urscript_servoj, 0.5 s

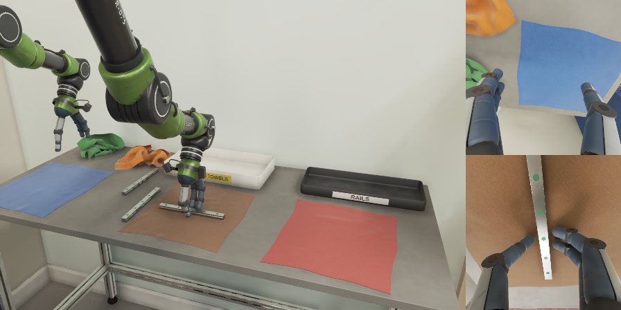R joints 0 22 49 3 -110 4, 500 -216 19, 0 0 -100, 100 -7 0, 29, tips 0 -23 146, 12 23 146, -12 22 147. L joints 4 49 21 -2 -111 -3, 631 259 137, 0 0 -100, -100 -1 0, 126, tips 0 71 147, 12 -71 148, -12 -71 148. Torso joints 835. Base. Camera -403 -595 566, 89 25 -37, 27 -96 0
servoj([-0.0012, 0.3848, 0.8471, 0.0482, -1.9230, 0.0754]) # right
rq_move(197) # right
set_thumb([0.000, -0.023, 0.146]) # right
set_index([0.012, 0.023, 0.146]) # right
set_middle([-0.012, 0.022, 0.147]) # right
servoj([0.0625, 0.8610, 0.3734, -0.0349, -1.9318, -0.0490]) # left
rq_move(1) # left
set_thumb([0.000, 0.071, 0.147]) # left
set_index([0.012, -0.071, 0.148]) # left
set_middle([-0.012, -0.071, 0.148]) # left
set_torso([0.835])
set_base([0.000, 0.000, 0.0000])

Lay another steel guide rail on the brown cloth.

servoj([-0.0015, 0.3252, 0.9866, 0.0486, -1.9620, 0.0779]) # right
set_index([0.012, 0.022, 0.146]) # right
set_middle([-0.012, 0.023, 0.146]) # right
servoj([0.0724, 0.8079, 0.4592, 0.0258, -1.9627, 0.0307]) # left
rq_move(12) # left
set_thumb([0.000, 0.067, 0.147]) # left
set_index([0.012, -0.068, 0.148]) # left
set_middle([-0.012, -0.068, 0.148]) # left
